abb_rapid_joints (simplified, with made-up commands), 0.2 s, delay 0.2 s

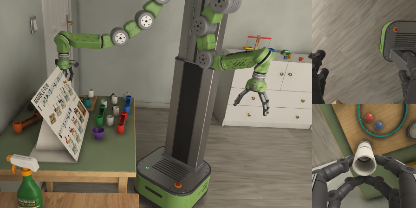R joints 38 28 15 49 144 111 83, 495 -522 97, 0 -1 -100, 92 40 -1, 26, tips 19 -20 146, 18 22 146, -18 5 141, -18 -5 141. L joints 81 -38 46 104 59 -146 68, 122 445 164, 0 0 -100, 0 -100 0, 126, tips 18 74 147, 18 -74 147, -18 -74 147, -18 74 147. Torso joints 791. Base. Camera 1406 772 688, -75 -52 -41, -60 79 9
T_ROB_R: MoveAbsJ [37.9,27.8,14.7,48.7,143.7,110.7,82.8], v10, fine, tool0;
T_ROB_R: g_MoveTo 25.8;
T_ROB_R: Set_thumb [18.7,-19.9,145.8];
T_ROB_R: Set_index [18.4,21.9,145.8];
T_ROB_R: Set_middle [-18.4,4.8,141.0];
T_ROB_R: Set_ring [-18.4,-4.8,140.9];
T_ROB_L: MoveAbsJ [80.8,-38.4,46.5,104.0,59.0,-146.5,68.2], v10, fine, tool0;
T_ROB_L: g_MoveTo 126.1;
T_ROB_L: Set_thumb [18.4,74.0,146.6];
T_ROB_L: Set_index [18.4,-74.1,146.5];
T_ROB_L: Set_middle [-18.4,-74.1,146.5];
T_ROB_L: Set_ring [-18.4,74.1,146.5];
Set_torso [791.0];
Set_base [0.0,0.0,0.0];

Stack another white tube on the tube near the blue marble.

T_ROB_R: MoveAbsJ [38.1,29.1,12.2,47.2,146.1,106.5,84.7], v50, fine, tool0;
T_ROB_R: g_MoveTo 10.8;
T_ROB_R: Set_thumb [18.6,12.7,128.9];
T_ROB_R: Set_index [18.4,-23.1,118.9];
T_ROB_R: Set_middle [-18.4,-22.0,123.7];
T_ROB_R: Set_ring [-18.4,22.1,123.7];
